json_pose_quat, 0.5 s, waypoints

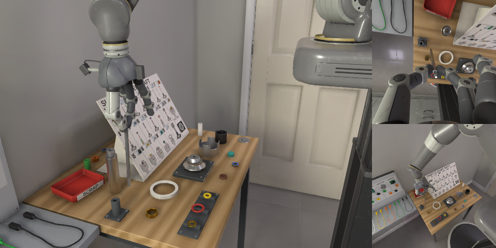R 559 272 1041, 1 -5 -100, 6 -100 5, 2, tips 0 -12 174, 30 95 176, 0 13 176, -30 97 175. Base. Camera 155 885 1326, 33 -87 -38, -94 -35 -1
{"arm": {"position": [0.559, 0.272, 1.041], "rotation": [0.023, 0.999, 0.032, 0.003], "gripper": 0.002, "thumb": [0.000, -0.012, 0.174], "index": [0.030, 0.095, 0.176], "middle": [0.000, 0.013, 0.176], "ring": [-0.030, 0.097, 0.175]}, "base": [0.000, 0.000, 0.000]}

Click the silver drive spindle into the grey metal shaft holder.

{"arm": {"position": [0.510, 0.162, 1.042], "rotation": [0.025, 0.999, 0.032, 0.001], "gripper": 0.000, "thumb": [0.000, 0.023, 0.151], "index": [0.030, 0.094, 0.176], "middle": [0.000, -0.040, 0.136], "ring": [-0.030, 0.094, 0.177]}}
